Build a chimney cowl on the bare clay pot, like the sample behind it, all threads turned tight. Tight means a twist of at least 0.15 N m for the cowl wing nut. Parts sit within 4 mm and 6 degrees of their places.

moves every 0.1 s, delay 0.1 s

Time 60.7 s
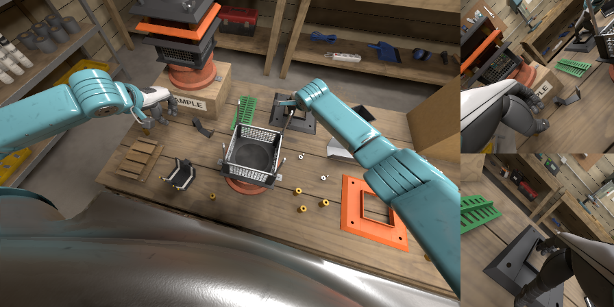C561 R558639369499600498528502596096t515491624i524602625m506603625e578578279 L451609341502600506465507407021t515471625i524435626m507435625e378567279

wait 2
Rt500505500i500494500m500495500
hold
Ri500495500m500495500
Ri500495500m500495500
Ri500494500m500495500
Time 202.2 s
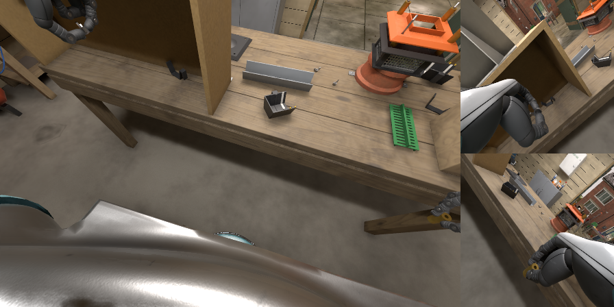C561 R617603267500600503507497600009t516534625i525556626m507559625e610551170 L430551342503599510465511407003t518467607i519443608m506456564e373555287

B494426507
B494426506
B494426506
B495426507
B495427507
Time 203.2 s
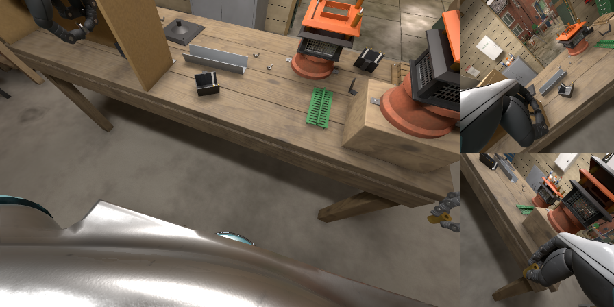C561 R617603267500600503507497600009t516534625i525556626m507559625e610551170 L430551342503599510465511407003t518467607i519443608m506456564e373555286

B495435506
B495437506
B495439506
B495441505
Lt499497498 B495444505
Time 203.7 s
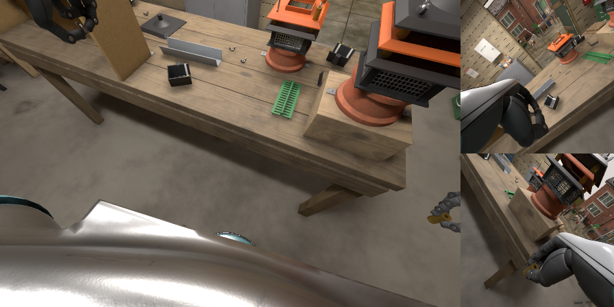C561 R617603267500600503507497600009t516534625i525556626m507559625e611551170 L430551342503599510465511407003t518467607i519443608m506456564e373555286

B496447505
B496451505
B496454504
B496457504
B497460504
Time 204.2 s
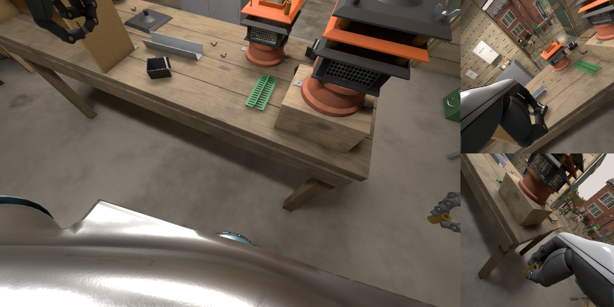C561 R617603267500600503507497600009t516534625i525556626m507559625e612551170 L430551342503599510465511407002t518466606i519443608m506456564e374555286

B497464503
B497468503
B498472503
B498476502
B498480501
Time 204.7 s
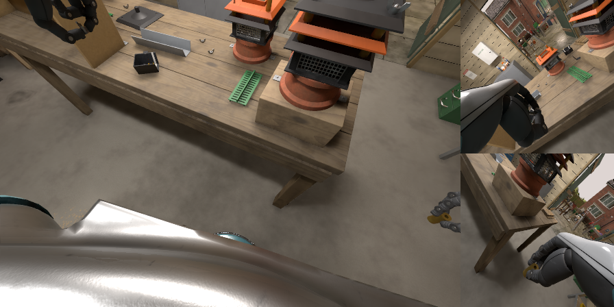C561 R617603267500600504507496600009t516534625i525556626m507559625e612551170 L430550342503599510465511407002t518466606i519443608m506456564e375555286

B499484501
B499488501
B499493501
B500497501
B500497502
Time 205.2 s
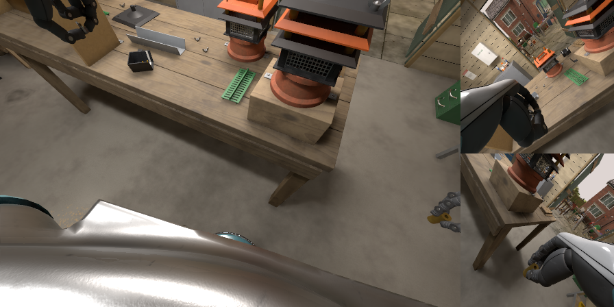C561 R617603267500600504507496600009t516534625i525556626m507559625e614551169 L430550342503599510465511407002t518466606i519443608m506456564e376555285

Lt501498499 B500494504
B500489508
B501483512
B501478516
B501473519
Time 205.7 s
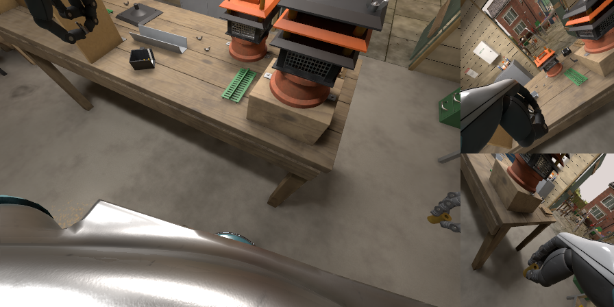C561 R617603267500600503507497600009t516534625i525556626m507559625e613551169 L430551342504599510465511407003t518466606i519443608m506456564e376555286

B501468522
B502464526
B502460529
B502456532
B503451535
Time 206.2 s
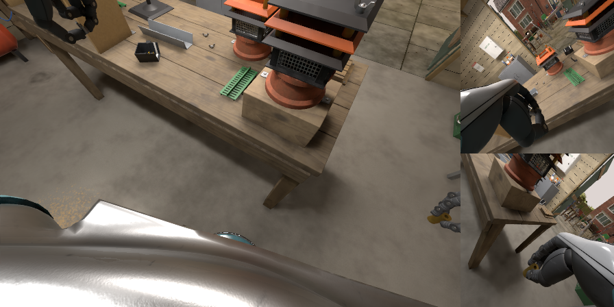C561 R617603267500600503507497600009t516534625i525556626m507559625e611551168 L430551342504599510465511407003t518466606i519443608m506456564e375555287

B503447538
B503444540
B504442542
B505439544
B505436546
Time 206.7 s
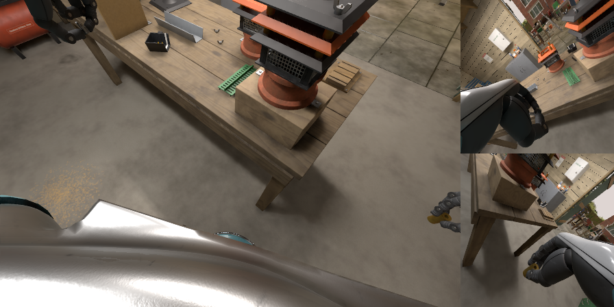C561 R617603267500600503507497600009t516534625i525556626m507559625e610551168 L430551342504599510465511407003t518466606i519443608m506456564e375555288

B504433548
B504431550
B505429551
B506428552
B506428552
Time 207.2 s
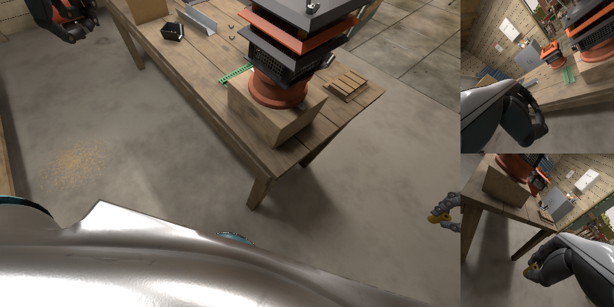C561 R617603267500600503507497600009t516534625i525556626m507559625e609551168 L430551342504599510465511407003t518466606i519443608m506456564e374555288

B505427553
B505427553
B505427553
Ri498493497m500498499 B505427552
B505428551
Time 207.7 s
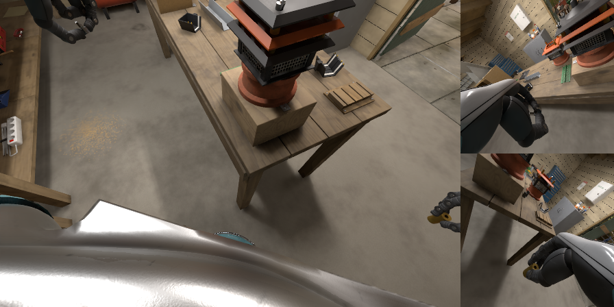C561 R617603267500600503507497600009t516534625i525556626m507559625e609551168 L430551342504599510465511407003t518466606i519443608m506456564e374555288

B505430551
B505431550
B505433548
B505435547
B504438545
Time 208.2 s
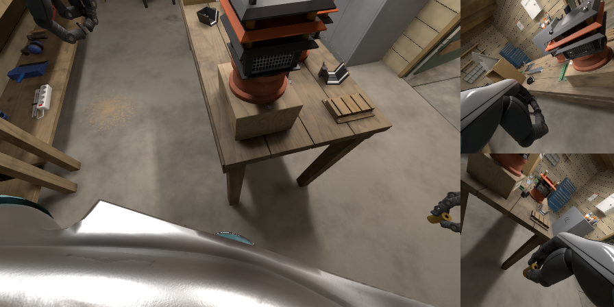C561 R617603267500600503507497600009t516534625i525556626m507559625e610551168 L430550342504599510465511407003t518466606i519443608m506456564e374555288

B504441543
B503444540
B503447538
B503451535
B503455533
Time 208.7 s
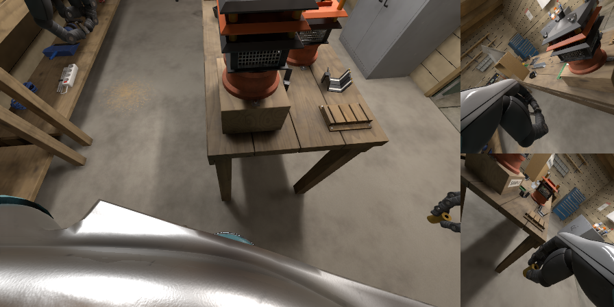C561 R617603267500600503507497600009t516534625i525556626m507559625e611551169 L430550342504599510465511407003t518466606i519443608m506456564e375555287

B502459530
B501464526
B501468522
B501473519
B501478516
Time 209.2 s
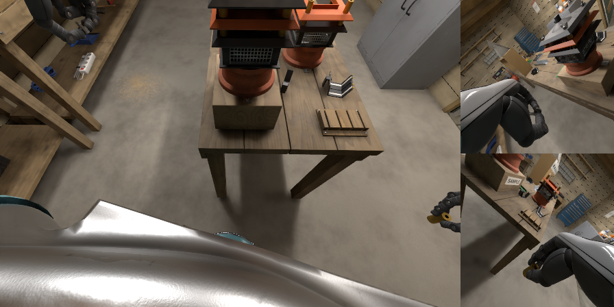C561 R617603267500600503507497600009t516534625i525556626m507559625e612551169 L430550342503599510465511407003t518466606i519443608m506456564e375555286

B501483513
B501488509
B500493505
B500497502
B500497502
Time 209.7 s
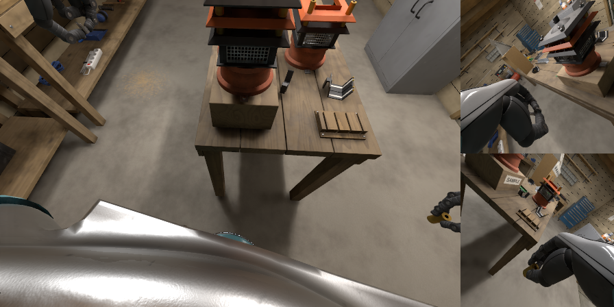C561 R617603267500600503507497600009t516534625i525556626m507559625e614551169 L430551342503599510465510407003t518466606i519443608m506456564e376555285

B500493504
B500488508
B500483511
B501478513
B501474515
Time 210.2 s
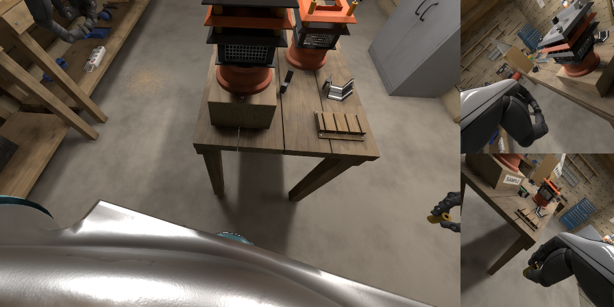C561 R617603267500600503507497600009t516534625i525556626m507559625e613551169 L430551342504599510465511407003t518466606i519443608m506456564e376555286

B501470518
B501466521
B501461524
B501458526
B502454528
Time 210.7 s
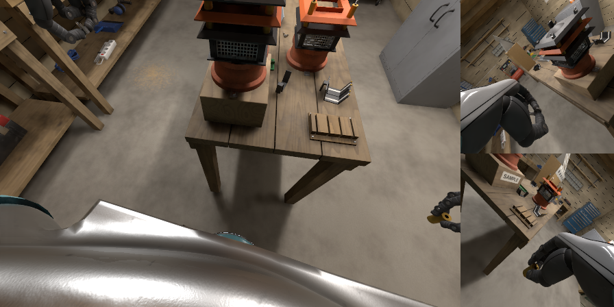C561 R617603267500600503507497600009t516534625i525556626m507559625e611551169 L430551342504599510465511407003t518466606i519443608m506456564e375555287

B502451530
B503447533
B503444535
B503441536
B503439537
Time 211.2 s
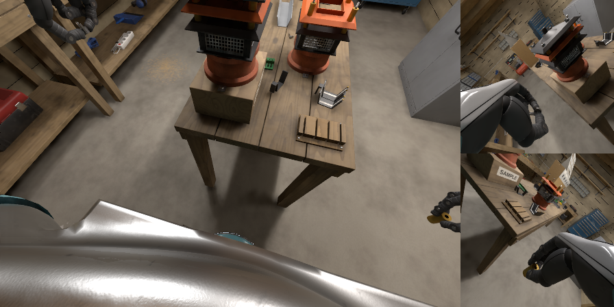C561 R617603267500600503507497600009t516534625i525556626m507559625e610551168 L430551342504599510465511407003t518466606i519443608m506456564e374555287

B503437539
B503434541
B503432542
B504430543
B504429544
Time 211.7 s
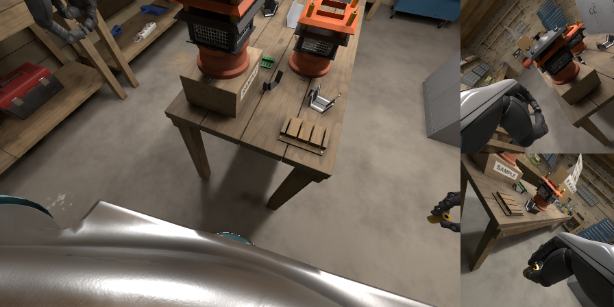C561 R617603267500600503507497600009t516534625i525556626m507559625e609551169 L430551342504599510465511407003t518466606i519443608m506456564e374555288

B504428545
B504427545
B504426545
B504426546
B504426546
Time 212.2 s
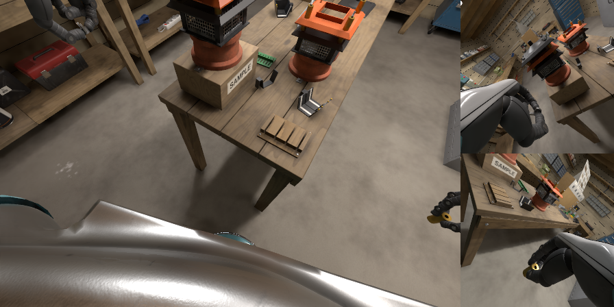C561 R617603267500600503507497600009t516534625i525556626m507559625e609551168 L430551342504599510465511407003t518466606i519443608m506456564e374555288

B504427545
B504427545
B504428545
B504429544
B504430543
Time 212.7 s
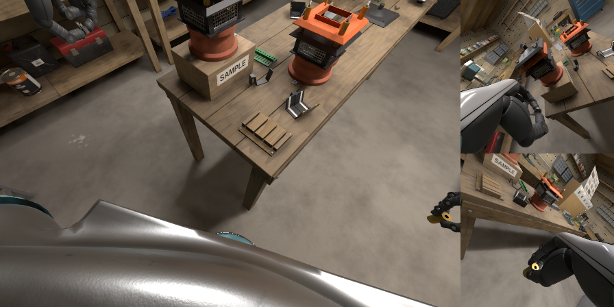C561 R617603267500600503507497600009t516534625i525556626m507559625e609551168 L430550342504599510465511407003t518466606i519443608m506456564e374555288

B504432542
B503434540
B503437539
B503439538
B503441536
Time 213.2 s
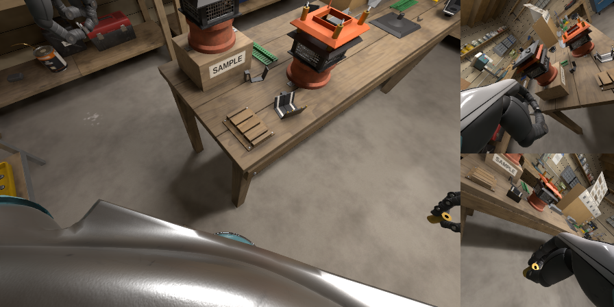C561 R617603267500600503507497600009t516534625i525556626m507559625e610551169 L430550342504599510465511407003t518466606i519443608m506456564e374555288

B503444534
B502448532
B502451531
B502455528
B502458526
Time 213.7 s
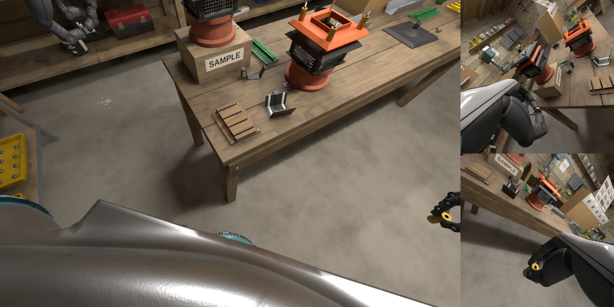C561 R617603267500600503507497600009t516534625i525556626m507559625e611551169 L430551342504599510465511407003t518466606i519443608m506456564e375555287

B501462523
B501466521
B501471518
B501475516
B500479513
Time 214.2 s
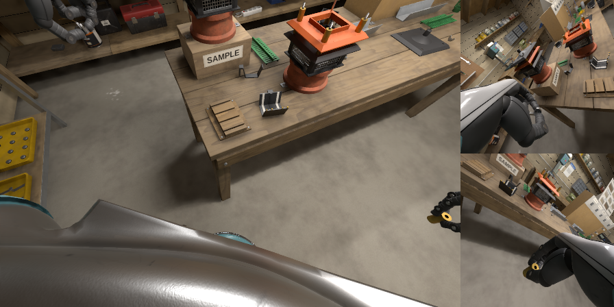C561 R617603267500600503507497600009t516534625i525556626m507559625e612551169 L430550342503599510465511407003t518466606i519443608m506456564e375555286

B500484510
B500488507
B500493505
B500497502
B502497502
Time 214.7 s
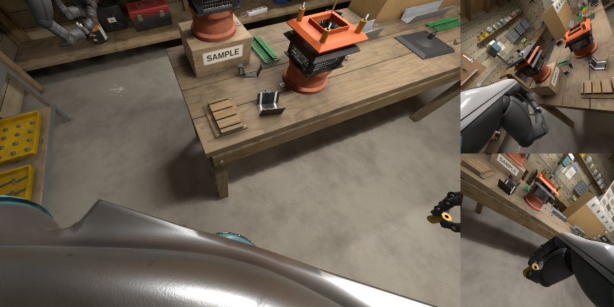C561 R617603267500600503507497600009t516534625i525556626m507559625e614551169 L430550342503599510465511407003t518466606i519443608m506456564e376555285

B504492504
B507486508
Lt499499500i500504498 B510480512
B514475515
B517470518
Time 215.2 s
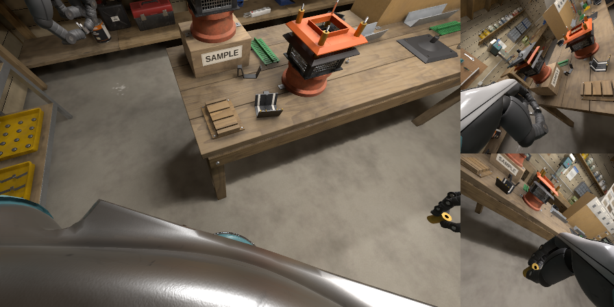C561 R617603267500600504507496600009t516534625i525556626m507559625e612551168 L430551342504599510465511407003t518467607i518443608m506456564e376555285

B519465520
B521461523
B524457526
B526453529
B528449531
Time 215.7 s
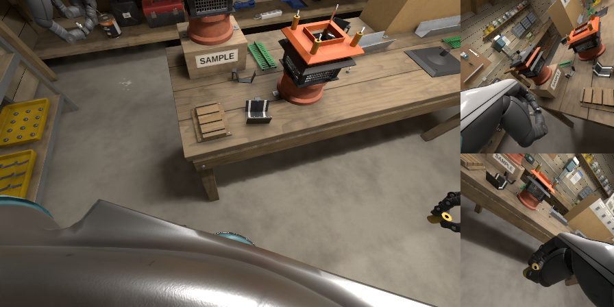C561 R617603267500600503507497600009t516534625i525556626m507559625e611551167 L430551342504599510465511407003t518467607i518443607m506456564e375555286

B530446532
B532444534
B533442536
Lt501498499 B534440537
B535438537
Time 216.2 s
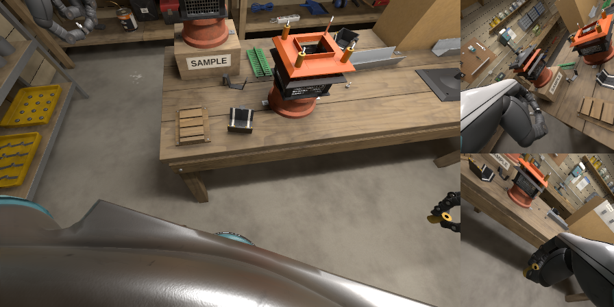C561 R617603267500600503507497600009t516534625i525556626m507559625e610551167 L430551342504599510465511407003t518467607i518443607m506456564e374555286

B536437537
B536437538
B535438538
B535439538
B534440537
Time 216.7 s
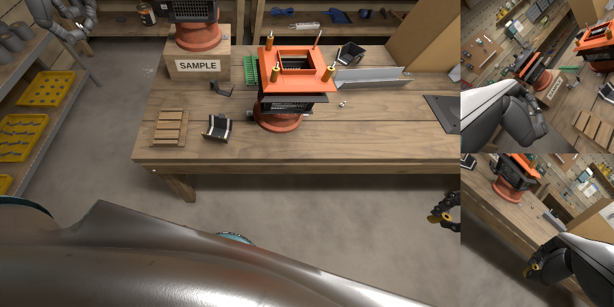C561 R617603267500600503507497600009t516534625i525556626m507559625e609551167 L430551342504599510465511407003t518467607i518443607m506456564e374555286

B533441536
B532443534
B531445533
B529448531
B527452529
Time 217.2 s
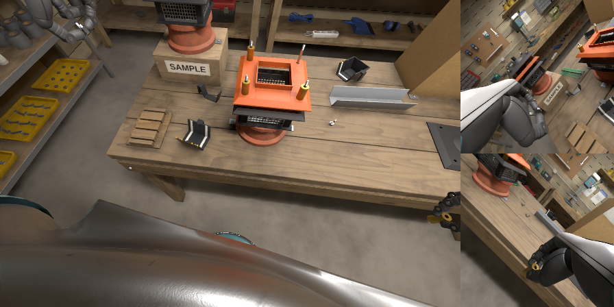C561 R617603267500600503507497600009t516534625i525556626m507559625e610551167 L430551342504599510465511407003t518467607i518443607m506456564e374555286

B524456526
B522460524
B520465522
B517469519
Lt499497498 B514474515
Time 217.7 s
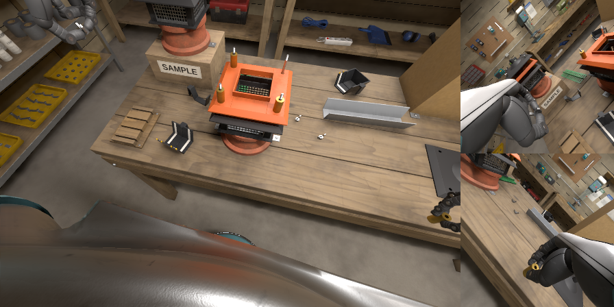C561 R617603267500600503507497600009t516534625i525556626m507559625e611551168 L430550342503599510465511407003t518467607i518443607m506456564e375555285

B511480512
B508485509
B505490506
hold
hold
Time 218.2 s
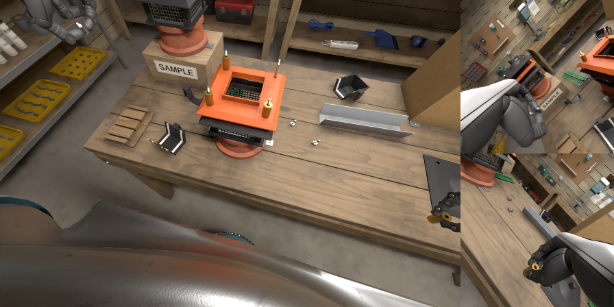C561 R617603267500600503507497600009t516534625i525556626m507559625e613551169 L430551342503599510465510407003t518467606i518443608m506456564e376555285

hold
hold
hold
hold
hold
R490490517t502509497i498494498
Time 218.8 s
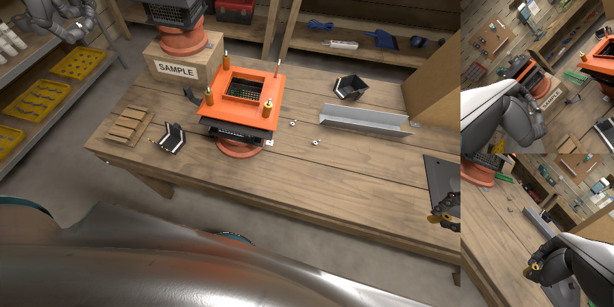C561 R617603267500600503507497600009t516534625i525556626m507559625e614551169 L430551342503599510465511407003t518467606i518443608m506456564e376555285

R479481535501500500500
R474477543502499500500
R473476541502499500500
R472476540502499500500
R470476539
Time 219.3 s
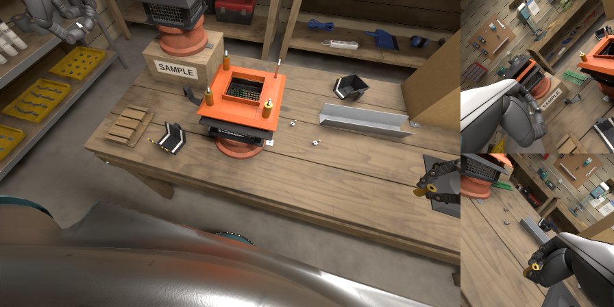C561 R607594283500600505506495600009t516534624i525556626m507559625e625545186 L430551342503599510465510407003t518467606i518443608m506456564e376555285

R469476538502500500500
R468476536502500500500
R466476535502499500500e504469555 Le500501500
R464477534502499500500
R464477532502499500500
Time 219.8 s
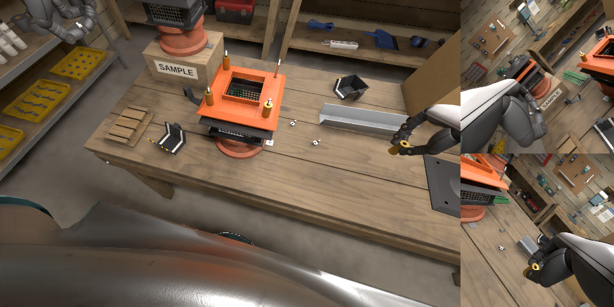C561 R590581303500600508505492600009t516534624i525556626m507559625e632531215 L430551342503599510465510407003t518467606i518443608m506456564e376555285

R462477531502499500500
R461477531502499500500e483472550
R460478530502499500500e479473547
R460478529503499500500e475476544
R460479529e473480542
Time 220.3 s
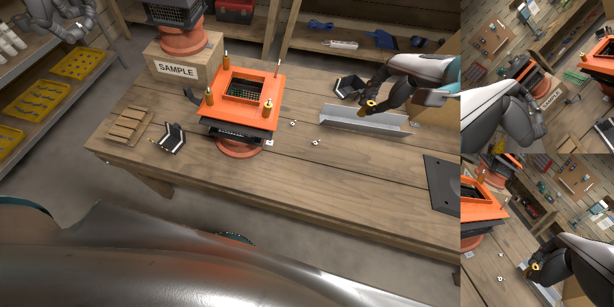C561 R570569319501599511503489599009t516534624i525556626m507559625e625516242 L430550342503599510465510407003t518467606i518443608m506456564e376555285

R459479529502500500500e470481540
R458481528502499501500e467483537
R458483529502499500500e467485533
R458484530503499500500e464488532
R458486530e462492531
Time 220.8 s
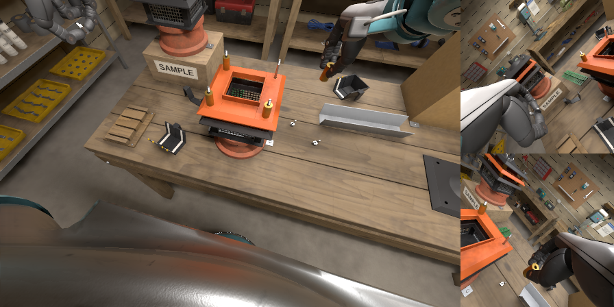C561 R548559335501599514502486599009t516534624i525556626m507559625e608506263 L430551342503599510465510407003t518467606i518443608m506456564e376555285

R459488530502499500500t501511497i498493498m499496499e461494528
R467496524502499500500t502512497
R477503517t502512496i498492497
R489504508t502510497
R497502503t502508498i498493498m500497499
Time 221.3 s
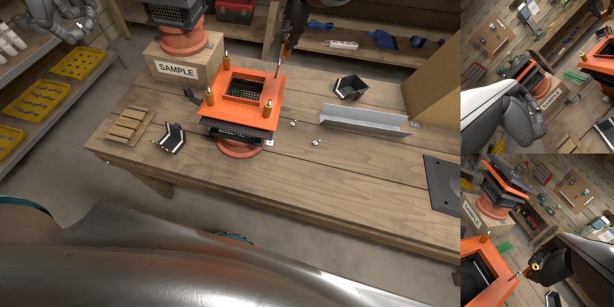C561 R529555348501599516501484599008t516534624i525556626m506559626e591504276 L430551342503599510465510407003t518467606i518443608m506456564e377555285

hold
R501500500501500500500
hold
hold
R500502500497500502500
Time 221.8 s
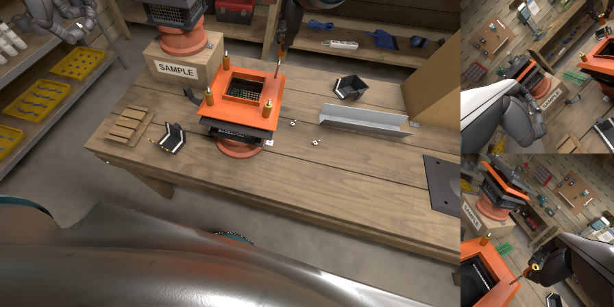C561 R528556349500598518501482598009t515534625i524556627m506559626e590505277 L430551343503599510465511407003t518467606i518443608m506456564e377555285

R500504501495500504500
R500505502496500503500
R500506501
R500507500
R500509499
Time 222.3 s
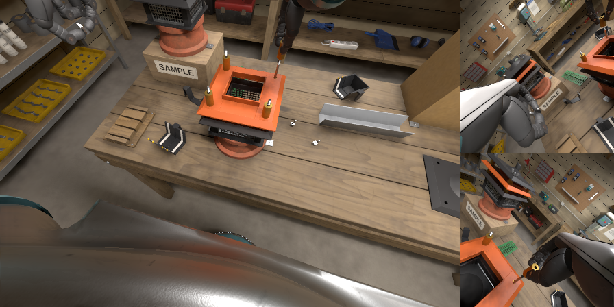C561 R528558349497599512501488599009t515534625i524556627m506559626e590507278 L430551342503599510465510407003t518467606i518443608m506456564e376555285

R500515500
R500522500
R500524500e500509504
R500521500e500507503
R500515500e500505503
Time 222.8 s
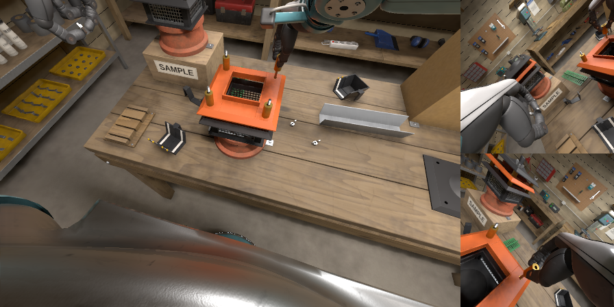C561 R528567349497599512501488599009t516534625i524556626m506559626e591510279 L430551342503599510465510407003t518467606i518443608m506456564e377555285

R500509500
R500504500
hold
hold
hold
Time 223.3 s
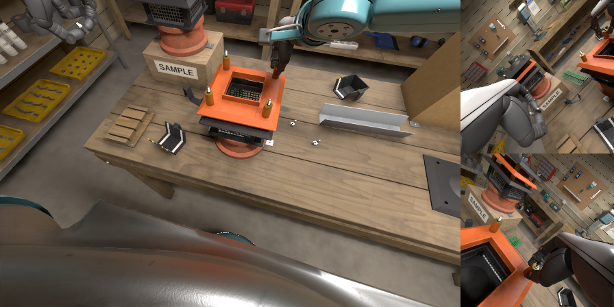C561 R528572349497599513501488599009t516534625i524556626m506559626e591512280 L430551342503599510465511407003t518467606i518443608m506456564e376555285

R500499500t501505499i499497499m500499500
R500498500t500499500i500499500m500499500
R500497500i500501500m500501500
R500496500t500498500i500502500m500502500
R501488500t500498500i500503500m500503500
R503479499t500498500i500503500m500503500
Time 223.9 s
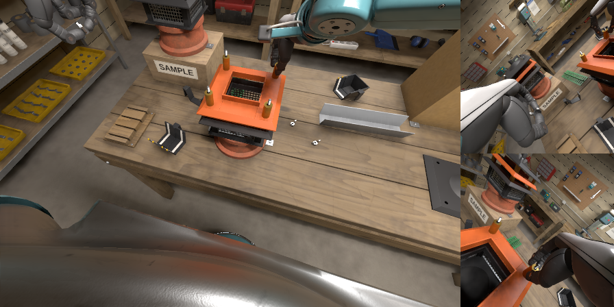C561 R528570349497599512501488599013t515531625i524557627m506561626e590512280 L430551342503599510465510407003t518467606i518443608m506456564e376555285

R513478494499501500500t500493499i499511499m500508499
R526483489499502500500t500489499i499516499m500512499
R539496484499502500500t500489500m500512500e531497477
R546508481498503500500t500493500m501507500e536502473
R548514480498503500500e534507473
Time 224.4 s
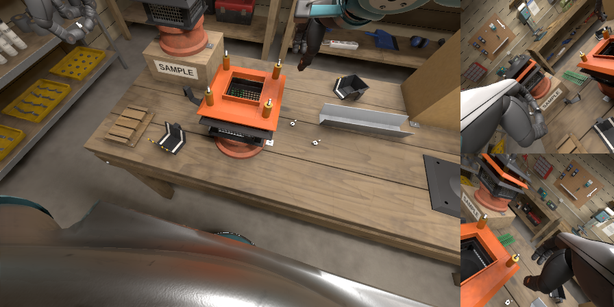C561 R541563344497599512504489599038t515520624i523573626m506574625e599508273 L430551342504599510465511407003t518467606i518443608m506456564e376555285

R548514480498503500500e534509470 Lt501498499i501503498
R548514480498503500500e532510468
R549514480498504499500
R549515480498504499500
R549514480499504500500
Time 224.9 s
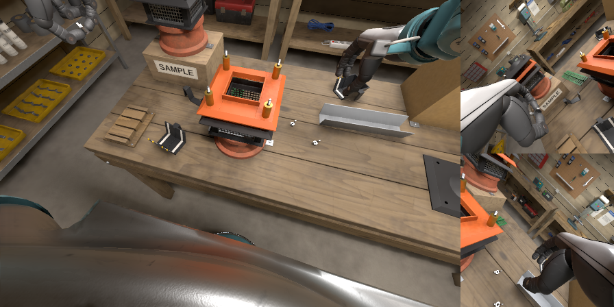C561 R566570333498600509510491599041t515519624i523575626m507575625e617513257 L430551342504599510465511407003t518467607i519443607m506456564e377555285

R549514479499503500500
R548514479498503499500e519515461
R548514480498503499500e515513462
R548514481498503500500e512514462
R549514480498504500500e510516463
